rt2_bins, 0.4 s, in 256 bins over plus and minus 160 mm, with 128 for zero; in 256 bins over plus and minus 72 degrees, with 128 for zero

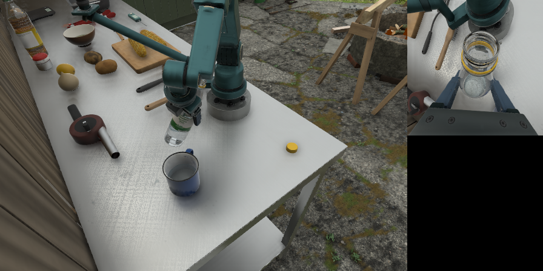R 169 -96 108, -48 -11 -87, 43 84 -35, 58. Camera 670 66 565, -67 -16 -72, -17 98 -7

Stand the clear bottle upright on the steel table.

0 116 158 130 141 129 102 78
